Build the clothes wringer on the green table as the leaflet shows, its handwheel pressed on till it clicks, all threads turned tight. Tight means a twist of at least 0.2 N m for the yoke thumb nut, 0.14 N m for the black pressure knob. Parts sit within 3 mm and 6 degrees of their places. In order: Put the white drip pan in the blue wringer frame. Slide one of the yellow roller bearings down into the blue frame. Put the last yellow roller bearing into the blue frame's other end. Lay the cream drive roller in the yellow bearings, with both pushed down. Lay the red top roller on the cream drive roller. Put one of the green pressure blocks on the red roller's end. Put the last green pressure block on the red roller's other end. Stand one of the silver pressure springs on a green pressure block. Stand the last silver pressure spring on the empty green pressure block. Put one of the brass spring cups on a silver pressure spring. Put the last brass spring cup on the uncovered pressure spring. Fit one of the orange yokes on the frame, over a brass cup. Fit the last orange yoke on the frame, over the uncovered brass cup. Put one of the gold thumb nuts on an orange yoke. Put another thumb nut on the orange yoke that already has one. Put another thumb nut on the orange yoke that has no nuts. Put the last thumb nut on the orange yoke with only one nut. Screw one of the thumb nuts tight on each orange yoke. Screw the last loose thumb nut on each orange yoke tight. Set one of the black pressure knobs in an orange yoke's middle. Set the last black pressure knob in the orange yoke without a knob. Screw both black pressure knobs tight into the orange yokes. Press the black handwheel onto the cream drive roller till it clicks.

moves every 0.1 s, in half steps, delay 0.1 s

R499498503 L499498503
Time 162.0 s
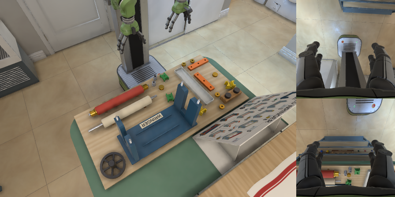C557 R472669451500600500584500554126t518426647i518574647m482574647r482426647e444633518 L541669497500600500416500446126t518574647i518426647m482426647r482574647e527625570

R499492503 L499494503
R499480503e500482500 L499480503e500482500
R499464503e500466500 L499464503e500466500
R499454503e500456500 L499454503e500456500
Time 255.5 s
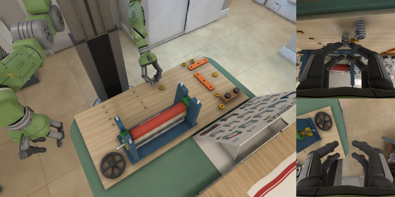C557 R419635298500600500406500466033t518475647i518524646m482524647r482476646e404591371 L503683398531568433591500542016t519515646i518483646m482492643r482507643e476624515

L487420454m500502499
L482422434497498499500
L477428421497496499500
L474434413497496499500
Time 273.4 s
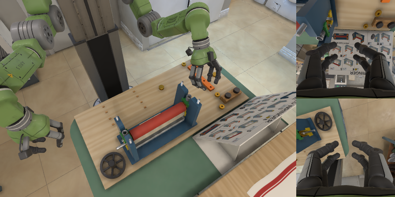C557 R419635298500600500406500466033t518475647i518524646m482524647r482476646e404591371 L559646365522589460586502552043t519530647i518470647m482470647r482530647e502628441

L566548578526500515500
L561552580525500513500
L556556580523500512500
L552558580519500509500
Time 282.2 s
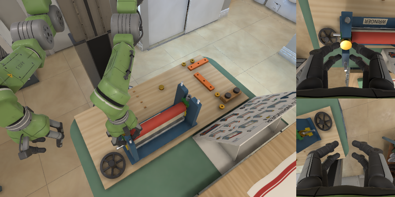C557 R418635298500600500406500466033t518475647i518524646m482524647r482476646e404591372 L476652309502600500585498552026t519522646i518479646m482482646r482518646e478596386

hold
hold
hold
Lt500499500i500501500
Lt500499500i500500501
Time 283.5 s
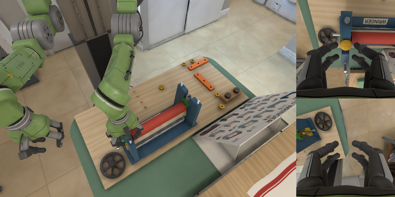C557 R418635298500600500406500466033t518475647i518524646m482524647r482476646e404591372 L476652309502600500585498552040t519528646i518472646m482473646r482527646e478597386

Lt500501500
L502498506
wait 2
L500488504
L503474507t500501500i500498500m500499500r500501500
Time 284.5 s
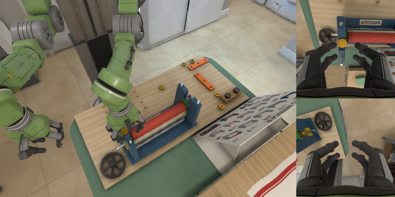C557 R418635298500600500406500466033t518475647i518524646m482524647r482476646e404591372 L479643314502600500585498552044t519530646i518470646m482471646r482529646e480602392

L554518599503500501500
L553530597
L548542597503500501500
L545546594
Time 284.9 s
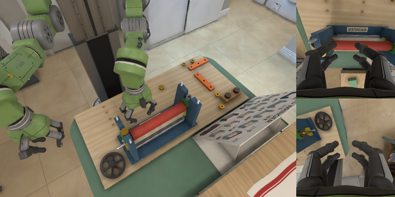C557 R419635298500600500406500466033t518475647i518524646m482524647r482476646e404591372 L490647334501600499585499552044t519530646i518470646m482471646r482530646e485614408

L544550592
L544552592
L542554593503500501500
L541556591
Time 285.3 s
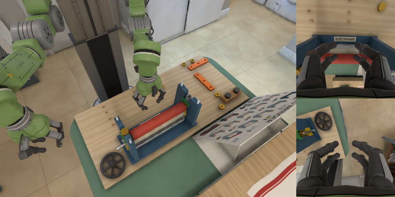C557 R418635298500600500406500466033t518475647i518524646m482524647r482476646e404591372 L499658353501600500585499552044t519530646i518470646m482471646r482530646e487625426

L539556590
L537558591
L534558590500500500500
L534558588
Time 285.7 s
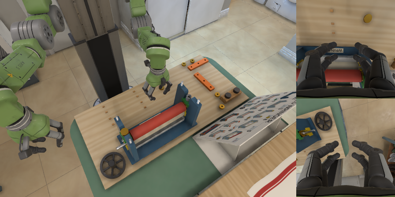C557 R419635298500600500406500466033t518475647i518524646m482524647r482476646e404591371 L507670371500600500585500552044t519530646i518470646m482471646r482530646e487634444

L531558587
L529554581
L521544565
L515530544
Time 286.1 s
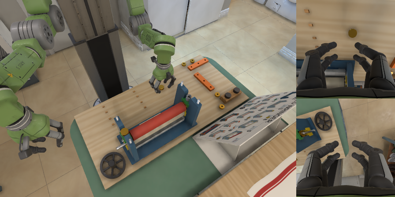C557 R419635298500600500406500466033t518475647i518524646m482524647r482476646e404591371 L514682389500600500585500552044t519530646i518470646m482471646r482530646e483639458

L506514524
L501504508500498500500
hold
L501498502500500500500
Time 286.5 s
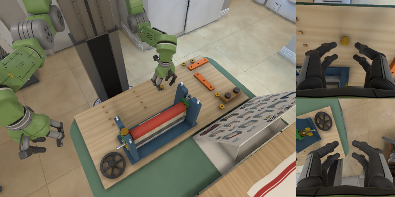C557 R419635298500600500406500466033t518475647i518524646m482524647r482476646e404591371 L515685393500600500585500553044t519530646i518470646m482471646r482530646e482640460

L499498503
L499500503
L500510500
L499522498
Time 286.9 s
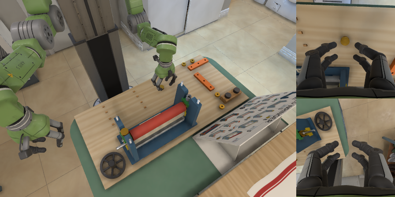C557 R419635298500600500406500466033t518475647i518524646m482524647r482476646e404591371 L515685393500600500585500553044t519530646i518470646m482471646r482530646e482640460

L498534496
L499540498500500500500
L500532500
L501520502t500498500i500502500m500502500r500498500
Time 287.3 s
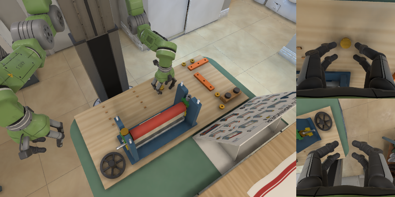C557 R419635298500600500406500466033t518475647i518524646m482524647r482476646e404591371 L515693392500600500585500553044t519530646i518470646m482471646r482530646e482642461

Lt500492500i500508500m500508500r500493500
Lt500488500i500511500m500511500r500489500
L499500503t500498500i500501500m500501500r500499500
Lt500496499i500506499m500506499r500494499
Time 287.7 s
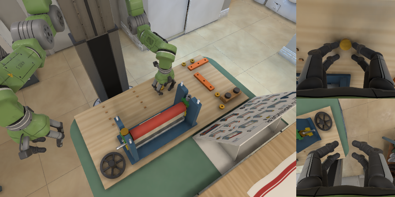C557 R419635298500600500406500466033t518475647i518524646m482524647r482476646e404591371 L515694392500600500585500553028t519521647i518477646m482478646r482522646e482642461

Lt500493498i500511497m500511497r500489497
Lt500490497i500514496m500514496r500486496
hold
Lt500491497i500513496m500507498r500493498
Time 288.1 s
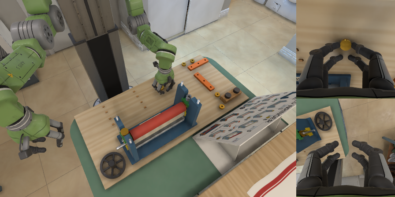C557 R419635298500600500406500466033t518475647i518524646m482524647r482476646e404591371 L515694392500600500585500553024t519520646i518480646m482489643r482511643e482642461

hold
Lm500502500r500498500
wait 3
L500500500
hold
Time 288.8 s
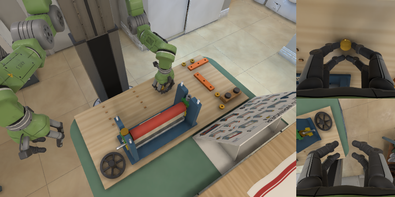C557 R419635298500600500406500466033t518475647i518524646m482524647r482476646e404591371 L515694392500600500585500553024t519520646i518480646m482492642r482508642e482642461

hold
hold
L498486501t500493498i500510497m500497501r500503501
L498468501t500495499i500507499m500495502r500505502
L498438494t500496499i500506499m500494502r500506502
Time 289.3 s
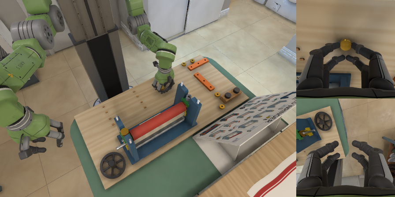C557 R419635298500600500406500466033t518475647i518524646m482524647r482476646e404591371 L515691391500600500585500553024t519520646i518480646m482490643r482510643e482641460

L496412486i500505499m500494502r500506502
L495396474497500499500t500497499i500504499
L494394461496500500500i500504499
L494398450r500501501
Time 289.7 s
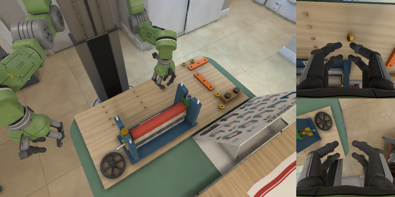C557 R419635298500600500406500466033t518475647i518524646m482524647r482476646e404591371 L514671386501600498585501553018t519517645i518483645m482485645r482515645e485636454

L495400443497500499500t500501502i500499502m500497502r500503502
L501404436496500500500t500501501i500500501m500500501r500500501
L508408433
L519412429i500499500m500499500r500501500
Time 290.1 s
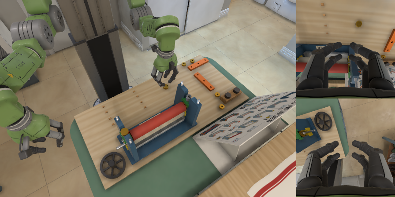C557 R419635298500600500406500466033t518475647i518524646m482524647r482476646e404591371 L514651372501600496585501553019t519518646i518483646m482484646r482516646e489619441

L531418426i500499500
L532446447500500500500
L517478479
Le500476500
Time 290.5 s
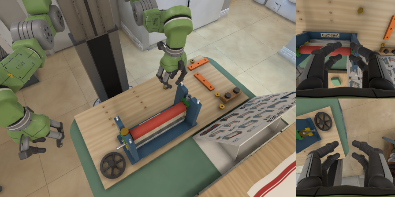C557 R419635297500600500406500466033t518475647i518524646m482524647r482476646e404591372 L519640361500600497585501553020t519518646i518482647m482482646r482518646e494607430

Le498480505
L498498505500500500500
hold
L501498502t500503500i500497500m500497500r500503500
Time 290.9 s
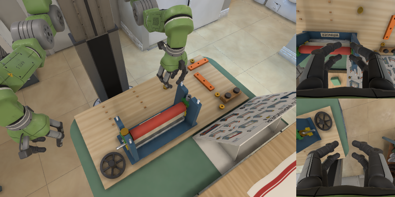C557 R418635298500600500406500466033t518475647i518524646m482524647r482476646e404591372 L519640361500600497585501553020t519518646i518482647m482482646r482518646e493607430

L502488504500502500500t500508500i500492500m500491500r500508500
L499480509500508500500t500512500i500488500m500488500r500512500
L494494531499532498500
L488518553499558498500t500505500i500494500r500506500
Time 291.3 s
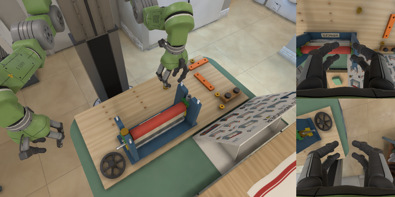C557 R419635297500600500406500466033t518475647i518524646m482524647r482476646e404591372 L519638363501600497590501544040t519529646i518472647m482472646r482528646e493605432

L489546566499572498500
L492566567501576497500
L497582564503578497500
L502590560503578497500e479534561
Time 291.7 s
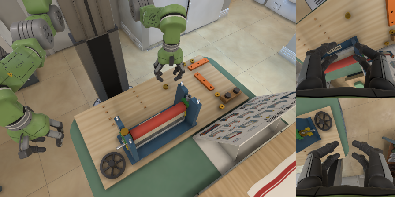C557 R418635298500600500406500466033t518475647i518524646m482524647r482476646e404591371 L517651377501600497599499490044t519530646i518470647m482470646r482530646e488613446

L506594559504578498500
L510594559504578498500
L515590565502578499500
L519584570503574501500
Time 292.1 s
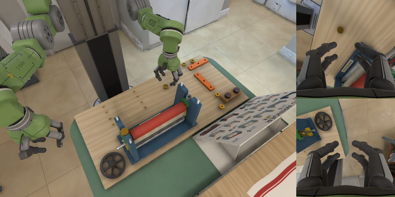C557 R419635298500600500406500466033t518475647i518524646m482524647r482476646e404591371 L519671389500600499578499437044t519530646i518470647m482470646r482530646e483619458

L518562562502558499500
L514538548502540499500
L506518530502520499500
hold
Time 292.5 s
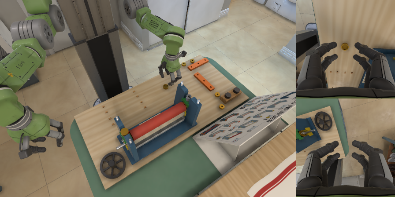C557 R419635298500600500406500466033t518475647i518524646m482524647r482476646e404591371 L522680399499600500554500416044t519530646i518470647m482470646r482530646e480620464

hold
hold
L500510500
L502522499
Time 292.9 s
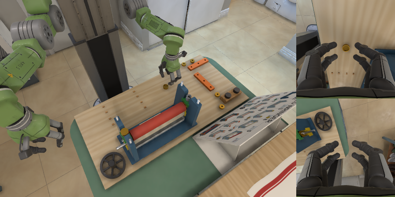C557 R419635298500600500406500466033t518475647i518524646m482524647r482476646e404591371 L522681399500600500554500416044t519530646i518470647m482470646r482530646e480621464

L502534499
L500542500499500498500
L500544500
L498538501
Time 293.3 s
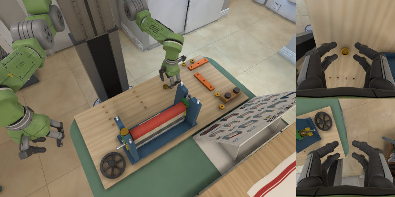C557 R419635298500600500406500466033t518475647i518524646m482524647r482476646e404591371 L522690399500600501554500416044t519530646i518470647m482470646r482530646e480624464

L499528503
L499518503t500498500i500503500m500502500r500498500
L501508502t500492500i500508500m500508500r500492500
Lt500488500i500512500m500512500r500488500
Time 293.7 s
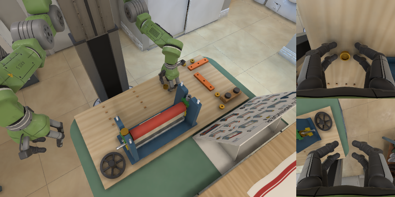C557 R419635298500600500406500466033t518475647i518524646m482524647r482476646e404591371 L522694399500600500554500416039t519528646i518472647m482472646r482528646e481625464

Lt500498499i500504499m500504499r500496499
Lt500494498i500511497m500509497r500490497
Lt500492497i500515495m500513496r500486496
Li500514496
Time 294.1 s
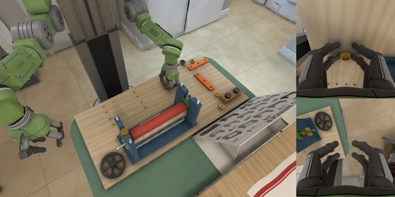C557 R419635298500600500406500466033t518475647i518524646m482524647r482476646e404591371 L522694399500600500554500416019t519519645i518483644m482480645r482520645e481625464

Lm500512497r500488497
hold
Li500501500
hold
L499498503
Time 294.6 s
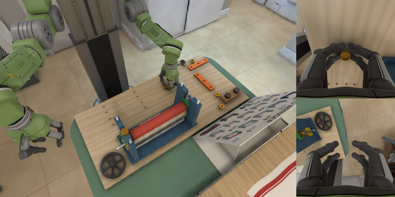C557 R419635298500600500406500466033t518475647i518524646m482524647r482476646e404591371 L522694399500600500554500416005t519513643i518492642m482480646r482520646e480625464

L501490502
L502480499501502493500
L504472494506508473500
L509470490512514451500
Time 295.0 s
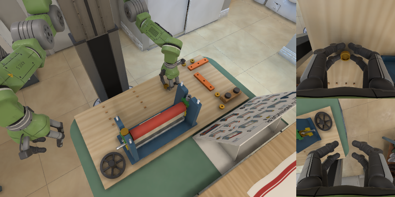C557 R419635298500600500406500466033t518475647i518524646m482524647r482476646e404591371 L523691398509600502552497415005t519513643i518492642m482480646r482520646e480625465

L509474485515518439500
L510482483518520436500
L513488484522518434500
L514490483523518433500
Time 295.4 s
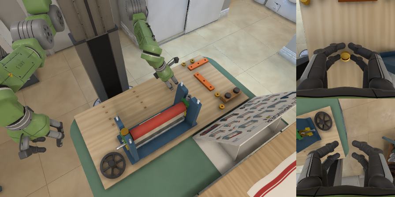C557 R418635298500600500406500466033t518475647i518524646m482524647r482476646e404591371 L527686395553584510536489408005t519513643i518492642m482480646r482520646e481625464

L514492483525516432500
L515494485526514434500
L515494485529512435500
L514494487528510438500
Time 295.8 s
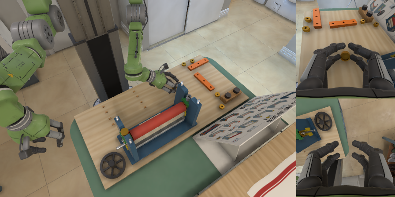C557 R419635298500600500406500466033t518475647i518524646m482524647r482476646e404591371 L531684391587547516522494403005t519513643i518492642m482480646r482520646e480628454

L510494489521506452500
L508496494514504468500
L506496498508502483500
hold
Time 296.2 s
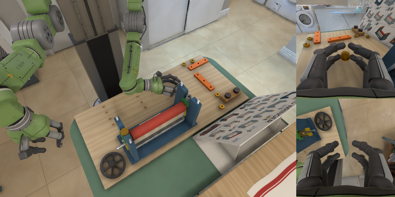C557 R418635298500600500406500466033t518475647i518524646m482524647r482476646e404591371 L533682389596521517517500402005t519513643i518492642m482480646r482520646e479630445

hold
hold
hold
hold
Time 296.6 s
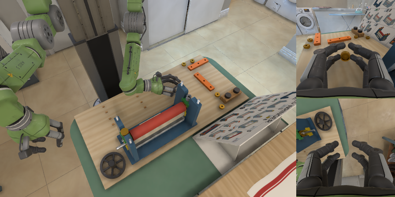C557 R418635298500600500406500466033t518475647i518524646m482524647r482476646e404591371 L533682389596521517517500402005t519513643i518492642m482480646r482520646e479630445

L501508502t500501501i500498501m500510497r500490497
L500516504t500502501i500497501m500509497r500492497
L500524504t500503501i500496502m500508498r500493498
L500526500i500496501m500507498
L498524501t500502501i500497501r500494498
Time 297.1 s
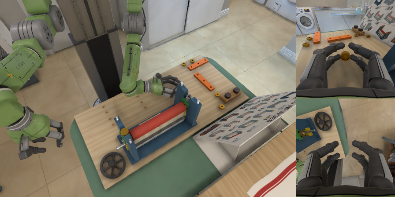C557 R419635298500600500406500466033t518475647i518524646m482524647r482476646e404591371 L533686389596521517517501402010t519515644i518489644m482480646r482520646e479631443

L496516502m500506499
L492510501i500498501
L489506500
L487504501r500495499
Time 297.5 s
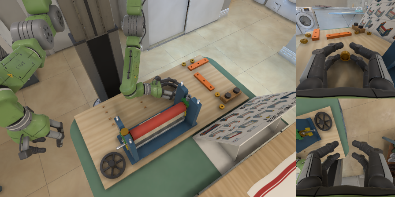C557 R418635298500600500406500466033t518475647i518524646m482524647r482476646e404591371 L531689389596521517517500402014t519517645i518487644m482479646r482520646e478632441

L488502503t500501500m500506498
L490502502
L489504500
L489502500
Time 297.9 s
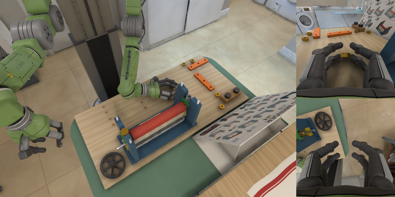C557 R418635298500600500406500466033t518475647i518524646m482524647r482476646e404591371 L529690389596521517517501402015t519517645i518486645m482480646r482521646e477632440

L494500501
L496500502
hold
hold
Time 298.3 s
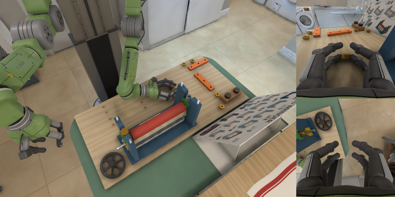C557 R418635298500600500406500466033t518475647i518524646m482524647r482476646e404591371 L528691388596521517517500402015t519517645i518486645m482480646r482521646e477632439

hold
Lt500501500i500498500m500504499r500496499
L501498502498500501500t500506501i500493501m500499500r500501500
Lt500511501i500487501m500493500r500507500
L501500502500500500500t500511501i500486501m500491500r500509500
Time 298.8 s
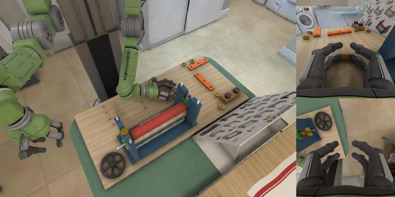C557 R418635298500600500406500466033t518475647i518524646m482524647r482476646e404591371 L528691388596521517517500402022t519521646i518483645m482479646r482521646e477632440

Li500490501m500491500r500508500
Lm500495500
hold
hold
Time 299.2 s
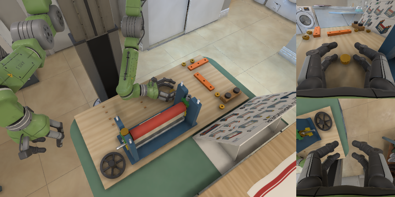C557 R418635298500600500406500466033t518475647i518524646m482524647r482476646e404591371 L528691388596521517517500402042t519530646i518471646m482470646r482530646e477632439

L500488504499500507500i500499500
L499478503497500519500
L497476503491498541500
L494478502488498562500
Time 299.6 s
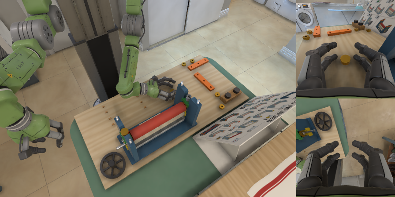C557 R418635298500600500406500466033t518475647i518524646m482524647r482476646e404591371 L527688388594531517517501402043t519530646i518470646m482470646r482530646e479630446

L494480502486500574500
L494484501486500578500
L494490501486500578500
L496492500486500578500
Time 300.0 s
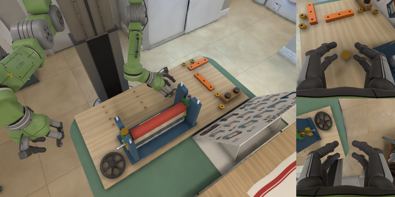C557 R419635298500600500406500466033t518475647i518524646m482524647r482476646e404591371 L525686388564576512518500402043t519530646i518470646m482470646r482530646e481625458

L496492500485500576500
L496492500486500574500
L496494500489500561500
L498496501491500545500
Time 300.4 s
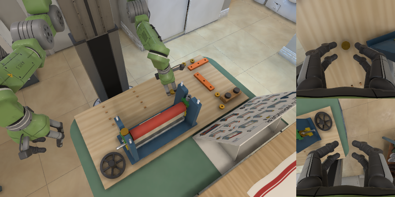C557 R419635298500600500406500466033t518475647i518524646m482524647r482476646e404591371 L523685388515599503517500402043t519530646i518470646m482470646r482530646e484622456

L499498503495500524500
hold
hold
Le502486495
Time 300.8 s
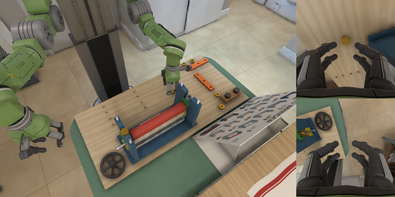C557 R419635298500600500406500466033t518475647i518524646m482524647r482476646e404591371 L523685387500600500517500402043t519530646i518470646m482470646r482530646e485622455

hold
L498506501
L498516501501500502500
L499528503
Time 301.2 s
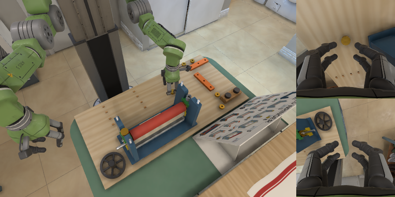C557 R419635298500600500406500466033t518475647i518524646m482524647r482476646e404591371 L522686387500600500517500402043t519530646i518470646m482470646r482530646e485622455

L499538503
L499536503
L499526503
L499512503t500495500i500505500m500505500r500495500
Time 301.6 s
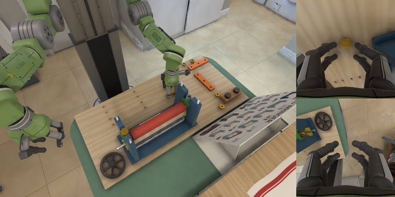C557 R419635298500600500406500466033t518475647i518524646m482524647r482476646e404591371 L522693387499600501517501402044t519530646i518470646m482470646r482530646e486624455

L499504503t500489500i500511500m500511500r500489500
Lt500489500i500512500m500511500r500489500
Lt500498499i500504499m500504499r500494499
Lt500495499i500508498m500508498r500488497
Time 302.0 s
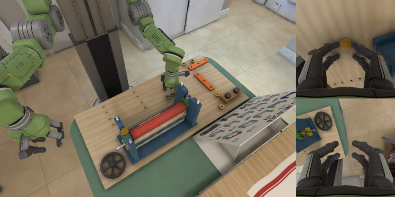C557 R418635298500600500406500466033t518475647i518524646m482524647r482476646e404591371 L522694387500600500518500402026t519520646i518478647m482479646r482525647e485624455

Lt500492497i500513496m500511496r500486496
Lr500487496
Lt500491497i500512496m500508497r500491497
Lt500490497i500512496r500495499
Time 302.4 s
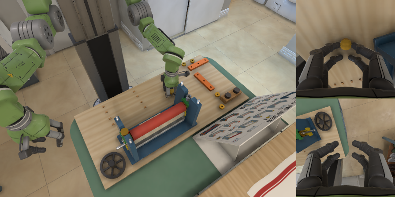C557 R419635298500600500406500466033t518475647i518524646m482524647r482476646e404591371 L522694387500600500517500402024t519520646i518480646m482489643r482512643e485624455

Lm500503500
hold
L500496504t500493498i500509497m500498501r500502501
L500486504t500494499i500507498m500495502r500505502
